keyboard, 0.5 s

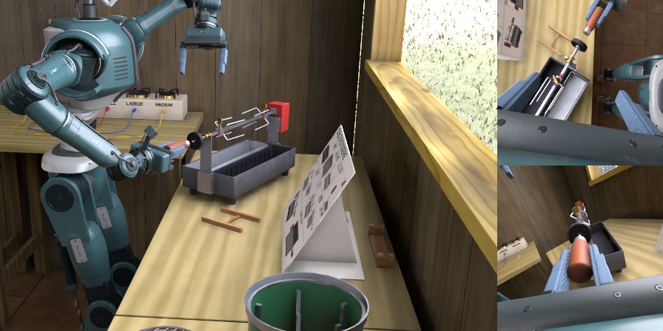R -188 501 1677, 52 1 85, 84 13 -52, 27. L -129 323 1888, -6 88 -47, -97 5 22, 110. Base. Camera 705, 1 31 95, 100 -2 0

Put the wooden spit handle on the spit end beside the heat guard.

R> d10 w17 x27
